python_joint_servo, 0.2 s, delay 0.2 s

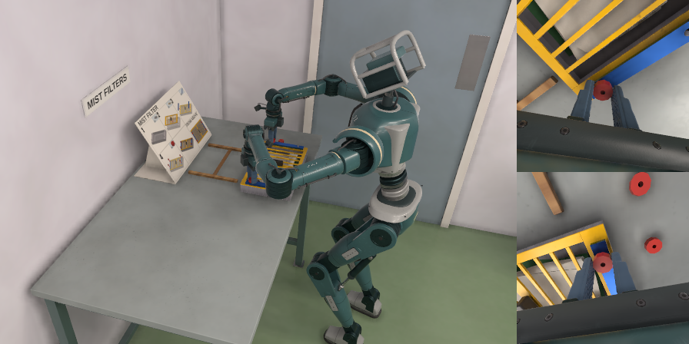R joints 89 11 -89 74 -91 91 53, 514 -15 66, 0 0 -100, 16 -99 0, 26. L joints 80 63 -78 110 -94 94 -78, 430 298 67, 0 1 -100, -83 55 0, 26. Torso joints 362. Base. Camera -371 1617 1171, 41 -71 -57, -86 -52 2
right.servo_j([1.550, 0.200, -1.547, 1.291, -1.596, 1.585, 0.932])
right.gripper.move(0.026)
left.servo_j([1.392, 1.104, -1.357, 1.912, -1.636, 1.648, -1.360])
left.gripper.move(0.026)
torso.move(0.362)
base.move(0.000, 0.000, 0.000)

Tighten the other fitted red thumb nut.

right.servo_j([1.566, 0.198, -1.557, 1.294, -1.587, 1.586, 1.861])
right.gripper.move(0.016)
left.servo_j([1.437, 1.100, -1.398, 1.903, -1.612, 1.650, -2.284])
left.gripper.move(0.016)
torso.move(0.359)
